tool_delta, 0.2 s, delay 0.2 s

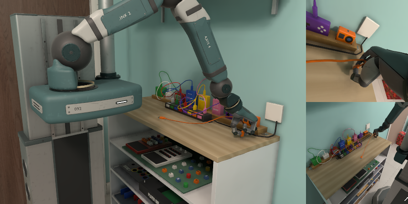R 346 367 946, -1 99 15, 100 0 6, 2, tips 18 34 107, 18 57 108, 7 44 66. Base. Camera 376, 0 24 97, 100 -1 0

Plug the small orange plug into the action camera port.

R496500500500500500498t500503499i500496498m500500500 B500500500
